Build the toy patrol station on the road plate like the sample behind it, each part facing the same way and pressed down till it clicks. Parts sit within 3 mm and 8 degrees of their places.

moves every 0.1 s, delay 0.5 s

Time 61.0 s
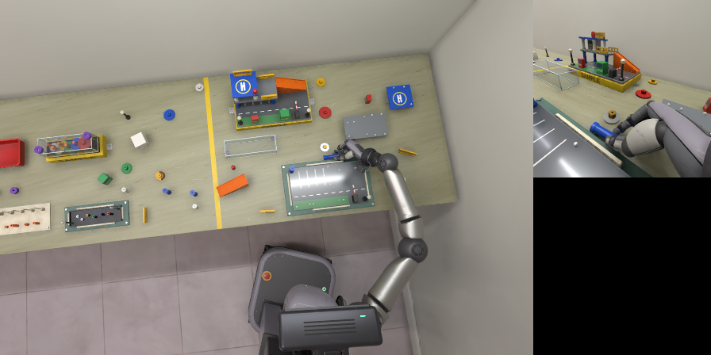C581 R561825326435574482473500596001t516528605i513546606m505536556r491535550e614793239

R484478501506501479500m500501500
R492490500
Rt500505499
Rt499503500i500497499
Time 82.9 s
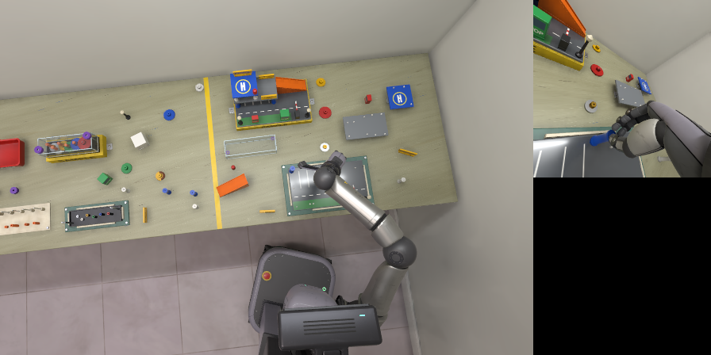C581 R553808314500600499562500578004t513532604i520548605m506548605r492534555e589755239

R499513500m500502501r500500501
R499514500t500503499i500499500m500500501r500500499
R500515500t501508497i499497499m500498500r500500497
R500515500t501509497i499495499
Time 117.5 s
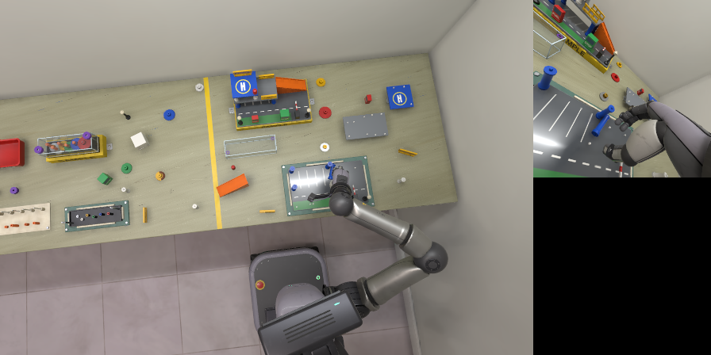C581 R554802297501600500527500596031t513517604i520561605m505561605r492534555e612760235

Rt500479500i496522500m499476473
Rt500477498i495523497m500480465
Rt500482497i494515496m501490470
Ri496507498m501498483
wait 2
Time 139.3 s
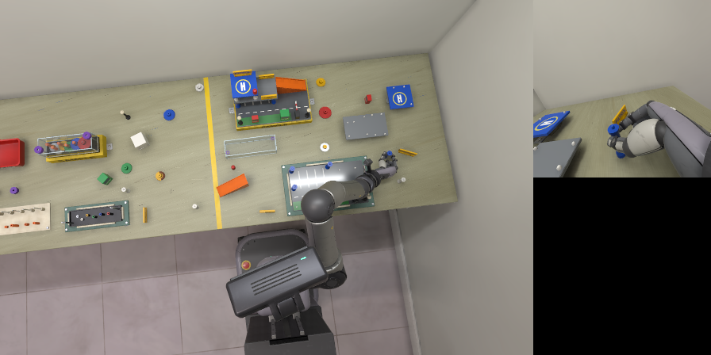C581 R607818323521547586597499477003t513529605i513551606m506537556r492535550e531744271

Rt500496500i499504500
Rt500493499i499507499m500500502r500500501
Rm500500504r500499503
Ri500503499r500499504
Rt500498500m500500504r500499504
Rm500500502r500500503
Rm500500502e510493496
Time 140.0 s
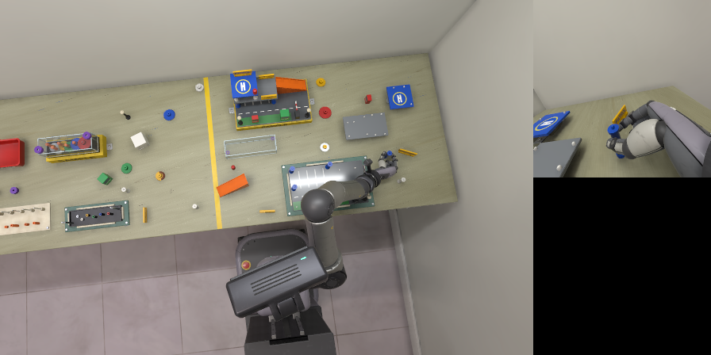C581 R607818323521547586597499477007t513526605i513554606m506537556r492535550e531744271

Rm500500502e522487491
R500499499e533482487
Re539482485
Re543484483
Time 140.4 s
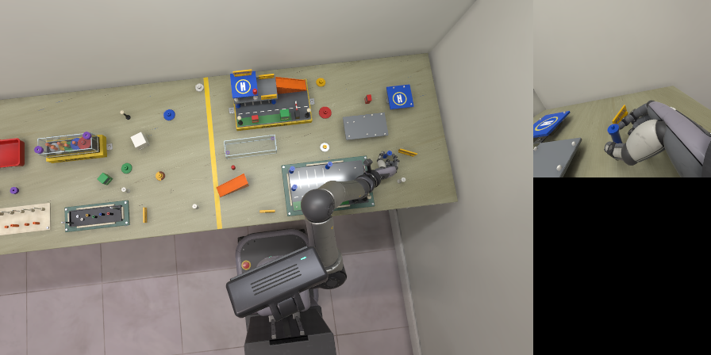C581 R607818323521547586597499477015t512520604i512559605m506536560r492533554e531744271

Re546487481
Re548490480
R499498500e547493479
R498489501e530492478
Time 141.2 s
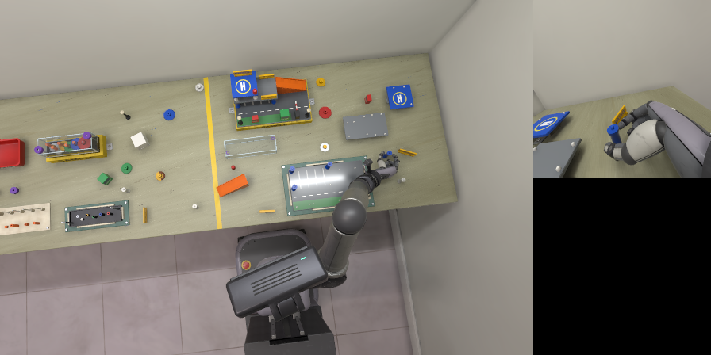C581 R607818323521547586597499477015t512520604i512559605m506536562r492534555e557735260

R485481526480494504500
R487489521477492504500e455504507
R489491518479491504500e478503505
R490493516481492503500e514497497
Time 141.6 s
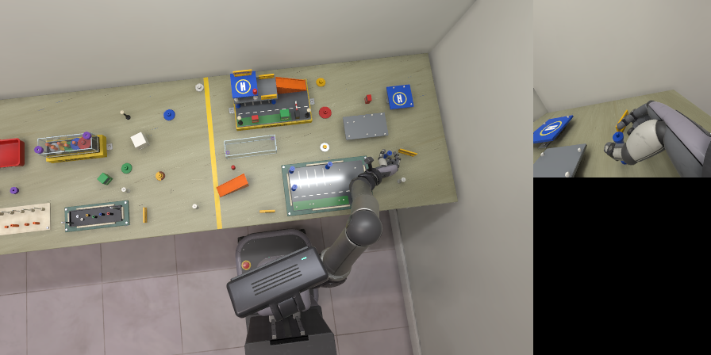C581 R606812325521547586597499477015t512520604i512559605m506536562r492534555e557733255

R491495516479492502500
R490496517474491502500
R489496519469490502500
R488496520468489502500
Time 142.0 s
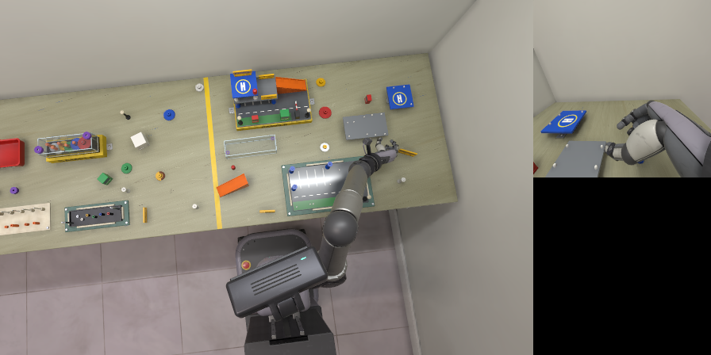C581 R601805335513566574599499483015t512520604i512559605m506536562r492534555e540732256

R487497520468489500500
R487498520468489499500
R489500519472490498500
R491503515477492499500
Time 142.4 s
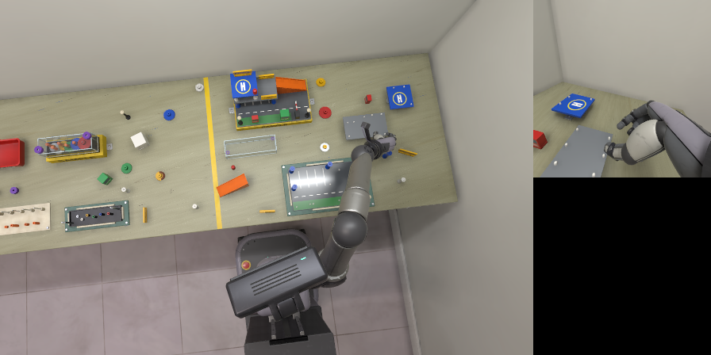C581 R598803340506581558600499492015t512520604i512559605m506536562r492534555e552731254

R494504510485495499500
R496502504492497499500
hold
hold
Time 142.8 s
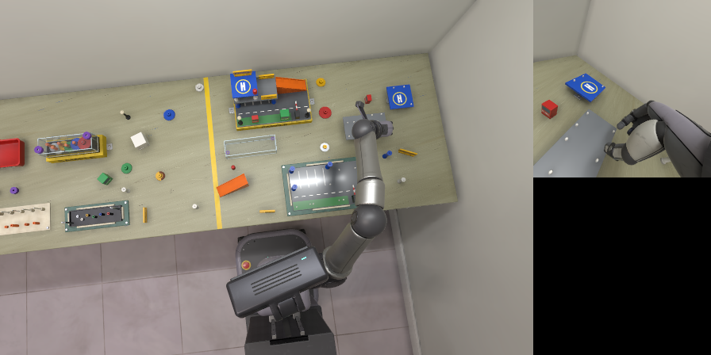C581 R593803347499598518600499507015t512520604i512559605m506536562r492534555e564741266

hold
hold
Rt500499500i500502501m499500501
Rt500492501i501510502m499501511
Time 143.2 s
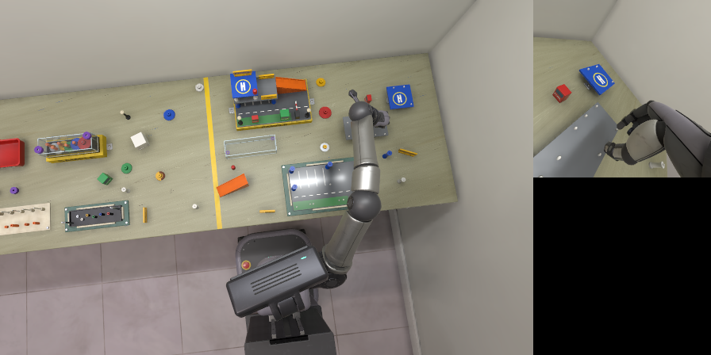C581 R591805350500600500599500513015t512520604i512559605m506536562r492534555e563746272

Rt500481501i504520501m498511528
Rt500474499i504523499m499536539
Rt500477498i506520498m500547532
Ri505512498m501540516
Rm502525502
Rm501511499
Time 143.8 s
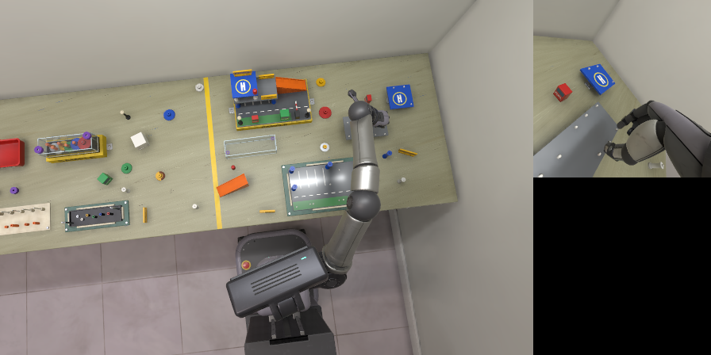C581 R591804350500600500599500513022t512516605i513565607m505536569r492534555e563746272

hold
B498499500
B490495500
B477490499
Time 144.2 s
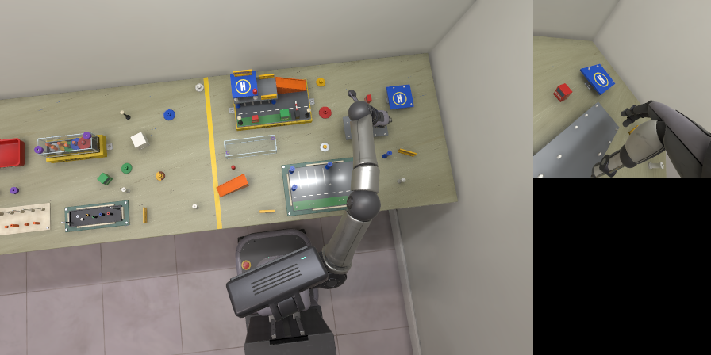C581 R591804350500600500599500513080t512491604i519588605m504582606r492534555e563746272

B463484499
B455480499
B454479498
B461482498
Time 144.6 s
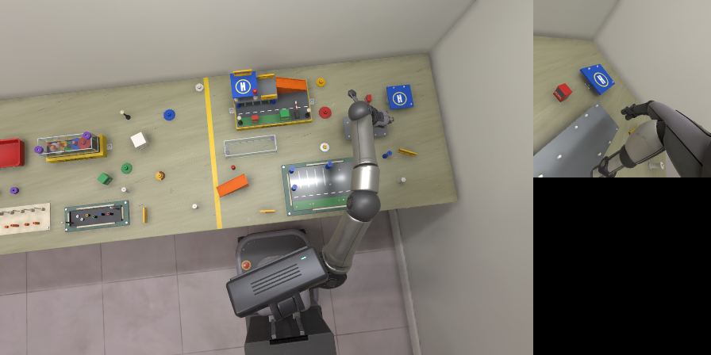C581 R591805350500600500599500513080t512490603i520589604m505589605r492534555e564746270

B472487499
B487494500
hold
hold
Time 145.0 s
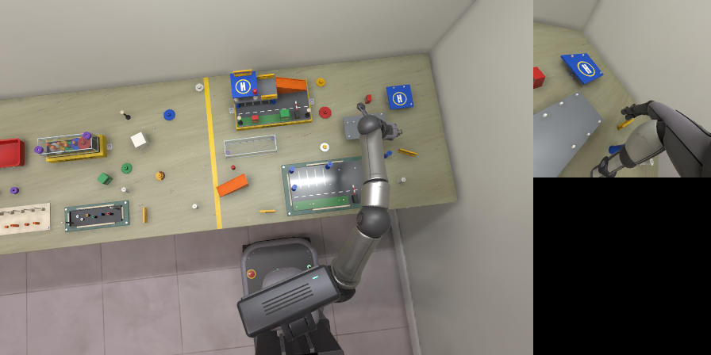C581 R600804336500600500599500513080t512490603i520589604m505589605r492534555e571746257

hold
hold
hold
hold
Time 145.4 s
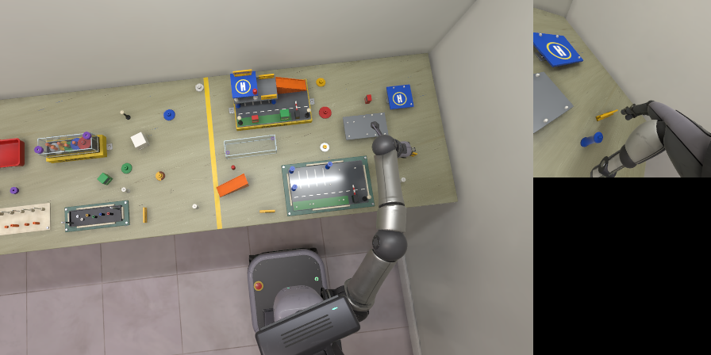C581 R608804323500600500599500513080t512490603i520589604m505589605r492534555e579746245

hold
R499506500t500511501i500491501m500493500
R500512500t500516501i500486501m500488500
R500512500i500487501m500488500
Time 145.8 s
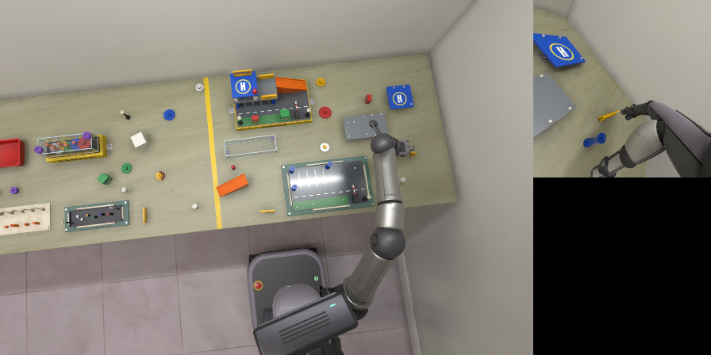C581 R607804324500600500599500513080t512490603i520589604m505589605r492534555e578746246

Rt500511500i500489500m500488500
Rt500513500i500489500m500488500
Rt500508500i500490500m500488500
Rt500506500m500489500
R499499500t500504500i500494500m500495500
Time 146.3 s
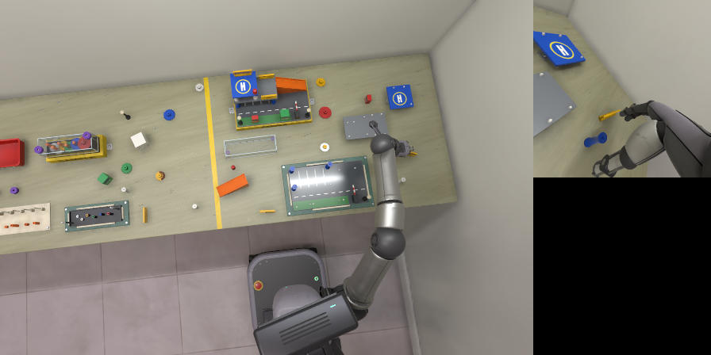C581 R607807324500600500599500513065t512501605i520578606m505581605r492534555e579747247

Rm500496500
Rt500499500i500498500m500499500
Rt501504499i499497499m500496499
R499499499t500502500i500500499m500499500
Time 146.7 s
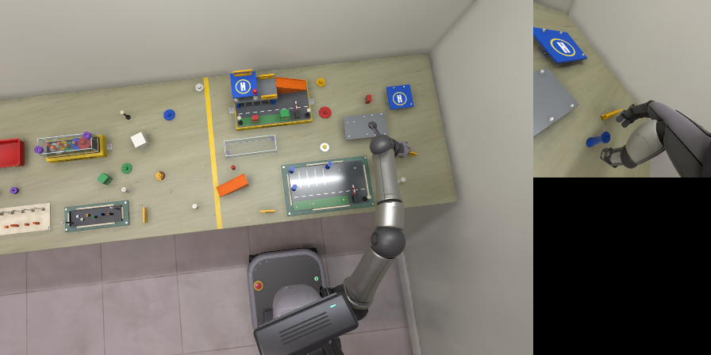C581 R607808324500600500599500513040t512513605i520566606m505567605r492534555e579747247

R499501499t500502500
R499506499i500501500
R499511499500501500500
R499517499
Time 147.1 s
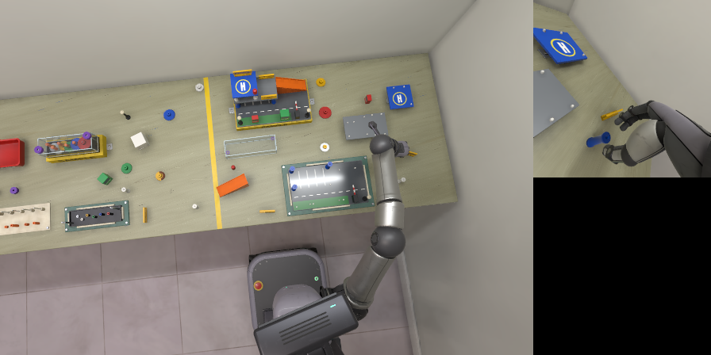C581 R607808324500600500599500513031t513517604i520560605m505561605r492534555e579747247

R499519499t500505500i500496500m500495500
R499517499
R499512499t500505500m500495500
R499507499t500504500i500496500m500495500
Rt500504500m500495500
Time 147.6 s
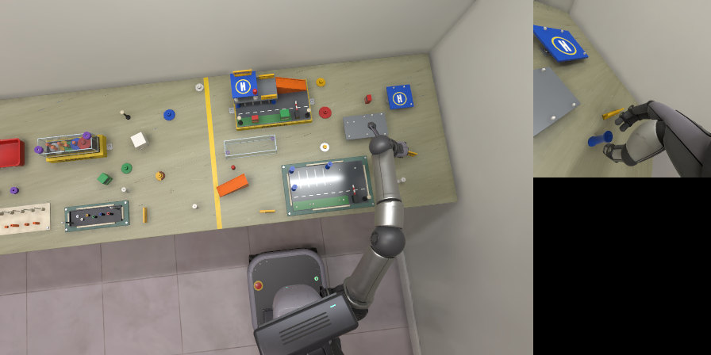C581 R607811324500600500599500512031t512518604i520561605m505561605r492534555e579748248

Rt500504500i500496500m500495500
Rt500504500i500496500m500495500
Rt500504500i500496500m500495500
Rt500504500i500496500m500494500
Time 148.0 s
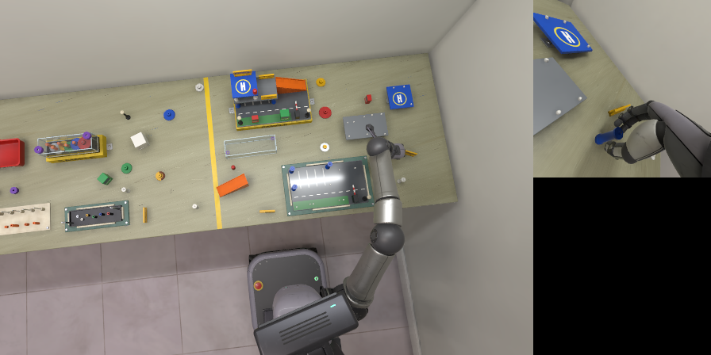C581 R607817324500600500599500512021t513523604i520557605m505556605r492534555e579749249

Rt500501500i500496500m500496500
Rt500500499i500496500m500500499
Rt500503499i499500500m500497499
Rt500509498i500499499m500496498
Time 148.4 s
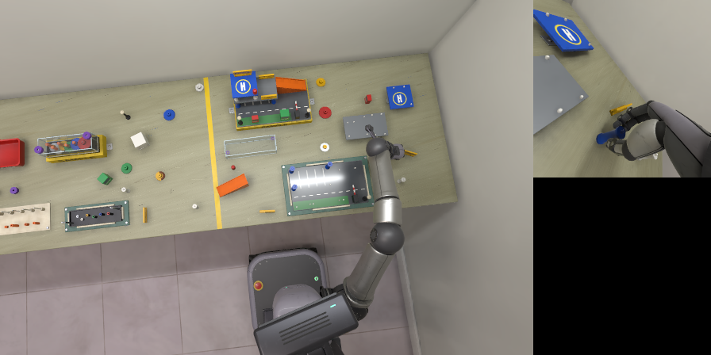C581 R607818324500600500599500512013t513526605i520553605m505551606r492534555e579750249

Rt501511497i499498499m500494498r500500497
R499494499
R498483499500499499500i499496499
R492470495500497499500t500508498r500500498
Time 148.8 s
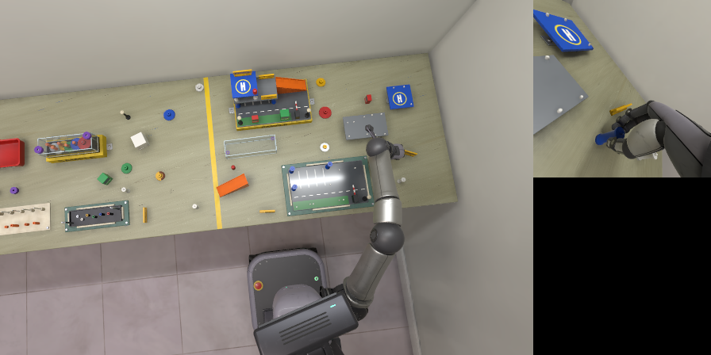C581 R607818324500600500599500512009t513526605i520549605m505548606r492534555e579750249

R479461489500491499500r500500498e493476478
R465459481500485499500e490468469
R452466475500480499500r500500498
R445476471499478499500
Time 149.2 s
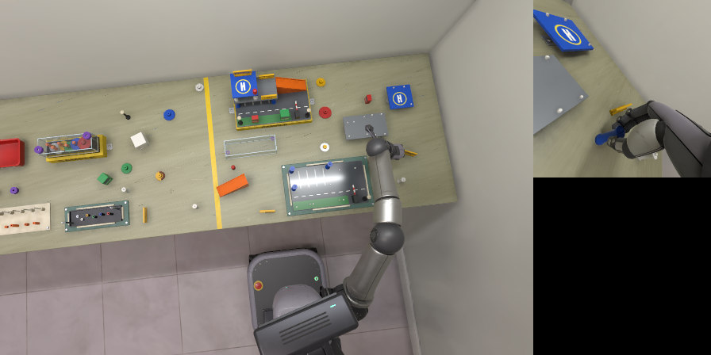C581 R607817324500600500599500512007t514529604i520550605m506547606r492534553e579749248

R442486469499476499500
R441491469499475499500t499510497r500501498e491478463
R440495468499474499500t499511496i500495498m499494497
R440499468500475499500t500512496
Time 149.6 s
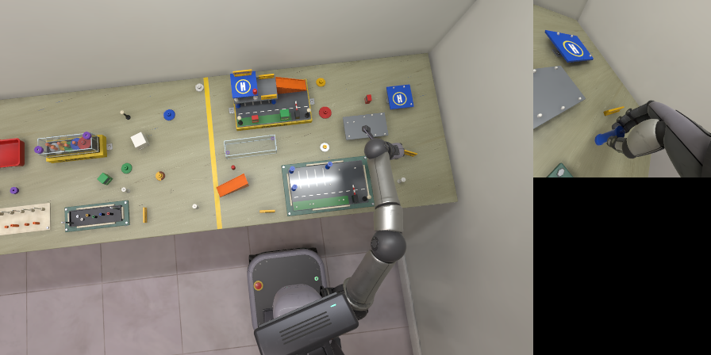C581 R601806321501600500598499521007t513529605i520550605m506547606r492534551e577742242

R441506469500475499500i499495498r500501499
R447514473500478499500
R461523480499484500500
R476526487499490500500
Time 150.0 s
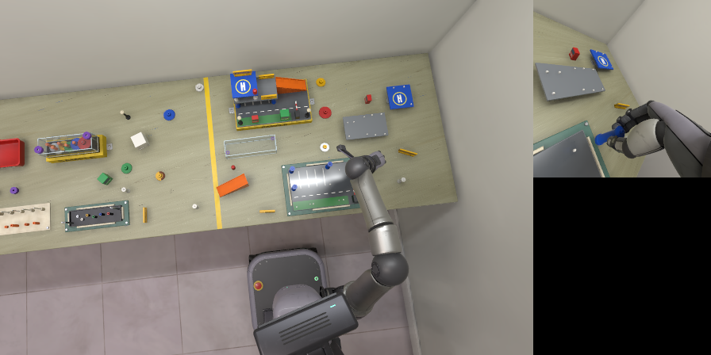C581 R581799311502600500588498548007t513529605i520550605m506547606r492534549e574732228

R488523494t500507498i499496499m500496498r499501499
R495516498
R498510499
R500506500
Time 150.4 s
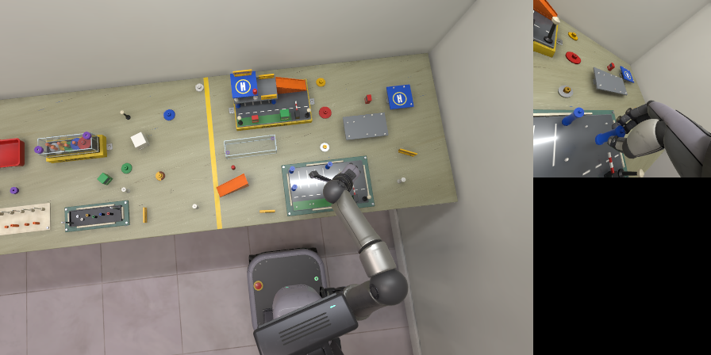C581 R558802300505600501567496574006t513530604i520550605m505546605r492536547e570728219

hold
hold
hold
R500500498502500501500
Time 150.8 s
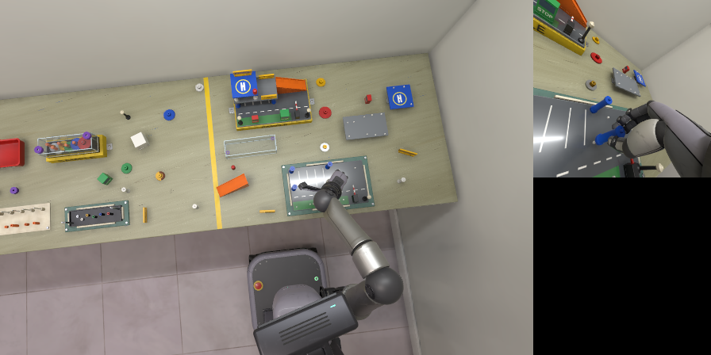C581 R554809297504600501562497578006t513529604i520550605m505546605r491536547e568728220

R501500497503500502500
R501501497503500502500
R501502497503500502500
R501502498
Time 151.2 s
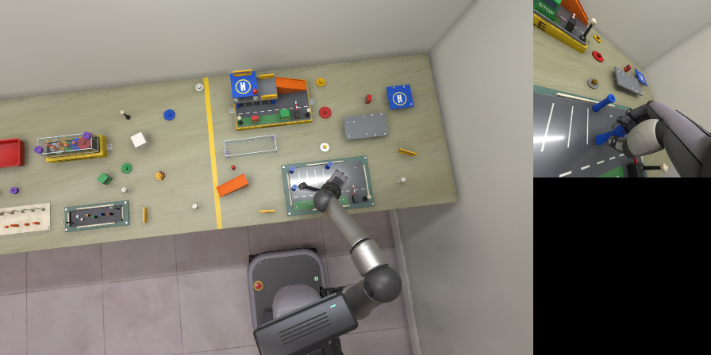C581 R554811297504600501562497578006t513529604i520550605m505546605r491537546e568728221

R500502499
R500504500
R499506500
R499505500
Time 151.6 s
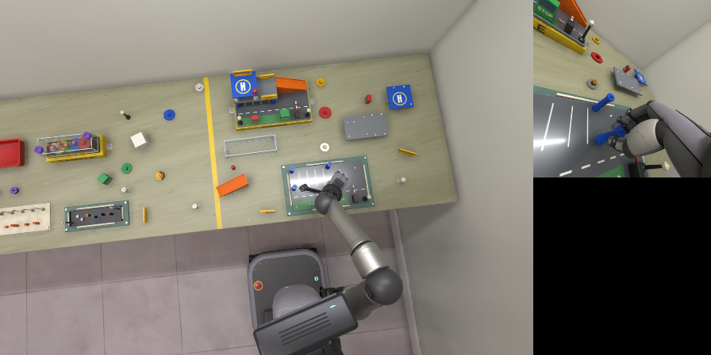C581 R554811297502600504562496578006t513529604i520550605m505546605r491537546e568728219

R499503500
hold
Rt499508498i499495498r500500501
Rt499509497i499494498
